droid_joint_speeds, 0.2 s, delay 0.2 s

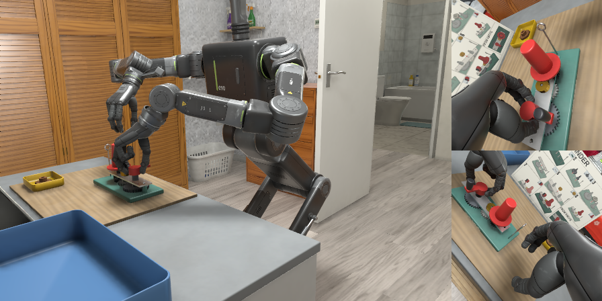R joints 91 49 -82 127 -122 76 -119, 445 -119 161, 0 0 -100, 94 34 0, 50, tips 15 14 124, 23 79 126, 7 79 125, -10 40 66, -22 39 60. L joints 65 36 -59 96 66 -65 1, 538 89 82, 0 -2 -100, -64 77 -1, 26, tips 14 -25 124, 25 -66 125, 7 -67 125, -10 -43 56, -22 -41 51. Torso joints 229. Base. Camera 996 966 361, -65 -72 -24, -74 68 -3

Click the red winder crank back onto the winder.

[0.00, 0.00, 0.00, 0.00, 0.00, 0.00, 0.00, 0.48, 0.000, 0.000, 0.000, 0.000, 0.000, 0.000, 0.000, 0.000, 0.000, 0.000, 0.000, 0.000, 0.000, 0.000, 0.000, 0.19, 0.14, 0.11, 0.42, -0.03, -0.38, 0.53, 0.57, 0.002, 0.035, 0.000, -0.002, -0.037, 0.000, 0.000, -0.033, 0.000, 0.001, 0.005, 0.014, -0.002, 0.005, 0.010, 0.000, 0.000, 0.000, 0.00]
